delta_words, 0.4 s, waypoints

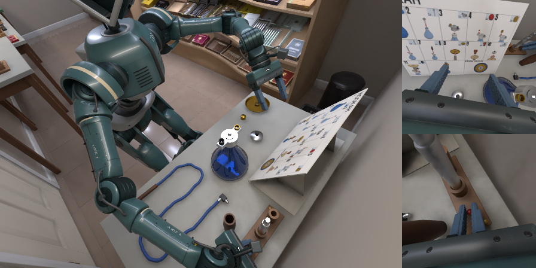R 74 677 98, 53 79 30, 49 0 -87, 11. L 199 456 494, 34 76 -54, -85 1 -52, 79. Base. Camera 722, -9 77 63, 99 11 0

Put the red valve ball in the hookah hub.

R up 3 close 10 L right 0 B500500500
